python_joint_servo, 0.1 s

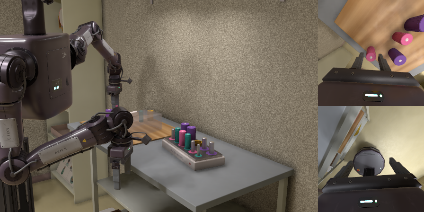R joints -4 -1 -25 118 -6 -115 31, 369 -66 54, 0 0 -100, 0 -100 0, 110. L joints 22 108 -95 58 -25 46 66, 67 799 71, 0 0 -100, -5 -100 0, 44. Torso joints 730. Base. Camera 720 -1182 605, -19 95 -25, 98 20 0
right.servo_j([-0.076, -0.017, -0.438, 2.066, -0.110, -2.007, 0.536])
right.gripper.move(0.110)
left.servo_j([0.392, 1.887, -1.664, 1.021, -0.444, 0.806, 1.156])
left.gripper.move(0.044)
torso.move(0.730)
base.move(0.000, 0.000, 0.000)

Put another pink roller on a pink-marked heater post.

right.servo_j([-0.076, -0.017, -0.437, 2.067, -0.110, -2.007, 0.535])
left.servo_j([0.409, 1.866, -1.689, 1.010, -0.428, 0.795, 1.166])
left.gripper.move(0.032)
